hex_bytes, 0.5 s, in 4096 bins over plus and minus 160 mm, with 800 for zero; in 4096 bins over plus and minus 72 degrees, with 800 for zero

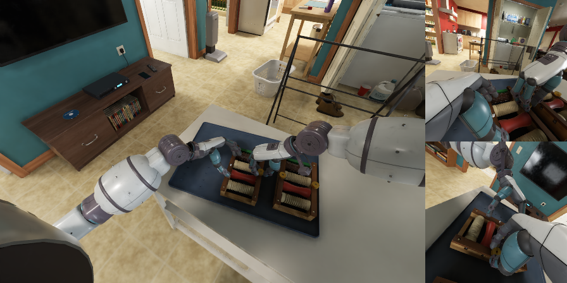R 191 617 377, 5 100 -3, -89 6 46, 13, tips 22 42 152, 34 74 154, 8 76 154. L 75 613 416, 63 74 -23, -42 8 -90, 83, tips 22 -7 154, 34 -110 155, 9 -110 154. Camera 1473, 0 76 65, 100 0 0

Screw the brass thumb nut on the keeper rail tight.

8287F58027FC838B51FFF80080A7FF7FD7FD7FF80880880A800800800800800800467806812807800800800800800800
